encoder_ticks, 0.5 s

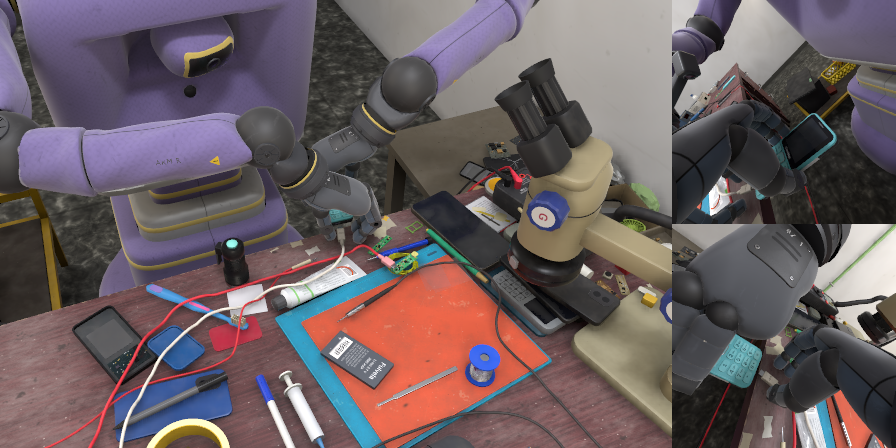R joints 90 3 -84 82 72 -56 5, 524 129 780, 0 -1 -100, 28 96 -1, 22, tips 16 21 106, 26 59 107, 7 59 107. L joints 93 55 -92 120 103 -50 -39, 434 139 777, -1 -5 -100, 9 99 -6, 47, tips 17 -10 105, 26 -72 106, 7 -72 106. Torso joints 181. Camera 1108 -126 1413, -66 28 -70, 38 92 0
3070,2088,1090,2984,2864,1410,2104,22,16,21,106,26,59,107,7,59,107,3104,2672,1003,3414,3218,1479,1600,47,17,-10,105,26,-72,106,7,-72,106,181

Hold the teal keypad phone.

3071,2086,1077,2978,2867,1423,2105,22,16,21,106,26,59,107,7,59,107,3103,2672,1003,3413,3219,1480,1598,32,18,-28,103,26,-59,104,7,-65,105,181
